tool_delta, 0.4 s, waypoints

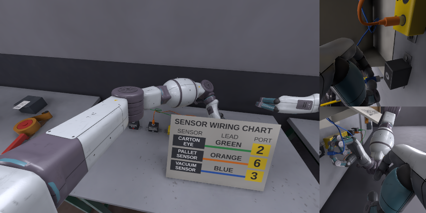R 483 392 466, -16 55 82, -98 -17 -8, 15, tips 24 34 133, 26 83 136, 8 54 93. L 366 556 448, 78 55 -28, 36 -4 93, 0, tips 25 -44 133, 27 -71 135, 9 -56 79. Base. Head 16 41. Camera 646, 0 66 75, 100 0 0

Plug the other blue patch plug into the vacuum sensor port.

R500500500500500500501t500500500i500500500m500500500 L501500501500500500500t501497499i501503498m500501501 B500500500
